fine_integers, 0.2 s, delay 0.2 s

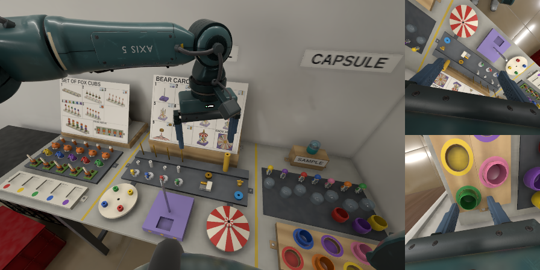R 121 -545 65, -1 0 -100, 91 -40 0, 57. L 409 -76 361, 0 0 -100, 0 100 0, 110. Base. Head -10 40. Camera 112 -15 630, 75 -13 -64, -17 -98 0
12129,-54526,6547,-26326,-17134,89,5715,40898,-7647,36107,-4,31412,0,11000,0,0,0,-1742,6981

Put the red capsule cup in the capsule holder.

20530,-54763,7782,-26303,-17133,90,5715,40939,-7653,36084,-4,31416,-1,11000,1,0,0,-1762,6979
